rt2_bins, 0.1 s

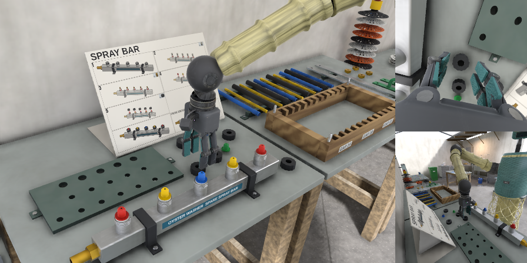R 749 -111 57, -1 0 -100, 98 -18 -1, 58. Base. Camera 273 530 613, 52 -68 -52, -77 -63 6

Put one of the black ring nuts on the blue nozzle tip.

0 128 128 122 128 128 128 123 128 128 128
